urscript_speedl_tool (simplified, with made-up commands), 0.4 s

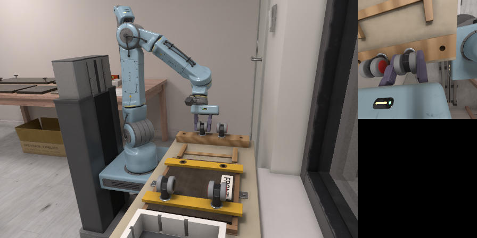R 58 331 831, -11 90 -43, -97 0 26, 38. Camera 388, -1 33 94, 100 4 0

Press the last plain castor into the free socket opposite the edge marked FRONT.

speedl(in_tool([0.065, 0.003, -0.051, 0.00, 0.00, 0.00]), a=5)
rq_move(154)
